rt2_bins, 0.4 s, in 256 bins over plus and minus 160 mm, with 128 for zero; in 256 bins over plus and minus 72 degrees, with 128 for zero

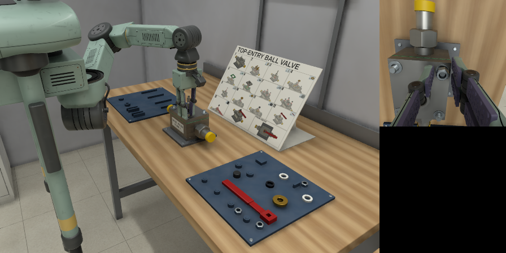R 551 -33 112, 0 0 -100, -100 -8 0, 26. Base. Camera 73 -834 534, 46 76 -46, 85 -52 0

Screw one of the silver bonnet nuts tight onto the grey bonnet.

0 129 129 128 128 128 212 201 128 128 128
